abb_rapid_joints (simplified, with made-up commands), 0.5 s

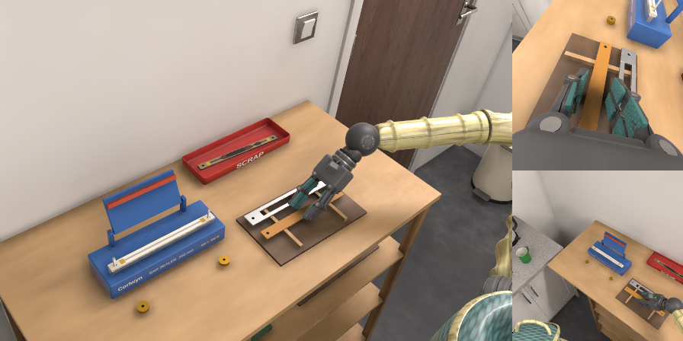R joints 151 75 33 126 -47 -45 137, 598 -253 44, 23 71 -67, 95 -30 1, 42. Torso joints 462. Base. Camera 249 663 1054, 35 -64 -68, -83 -55 9
MoveAbsJ [151.2,74.9,33.4,126.0,-46.6,-45.1,136.5], v10, fine, tool0;
g_MoveTo 42.0;
Set_torso [461.5];
Set_base [0.0,0.0,0.0];

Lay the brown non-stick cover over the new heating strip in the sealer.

MoveAbsJ [151.3,75.0,33.3,126.0,-46.6,-45.2,136.5], v10, fine, tool0;
g_MoveTo 15.9;
Set_base [0.1,0.0,0.0];
